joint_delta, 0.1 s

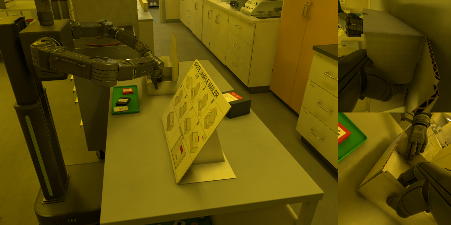R joints 85 43 -97 94 112 -42 -49, 528 -77 47, 12 10 -99, 8 99 11, 3, tips 13 36 101, 18 51 105, 7 51 105, -8 34 43, -19 35 42. L joints 78 54 -98 97 111 -21 -90, 579 149 26, 65 -13 -75, 13 99 -5, 0, tips 13 -34 104, 20 -43 106, 5 -43 105, -9 -36 47, -18 -35 43. Torso joints 693. Base. Camera 404 -1365 621, 12 86 -49, 99 -15 -2

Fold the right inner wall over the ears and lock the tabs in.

R505480480486483488521497t505529480i499479490m496478487r500501505l500500500 L492498506495509496486500t507464477i491527482m500515491r500501500l500500500 T499 B500500500
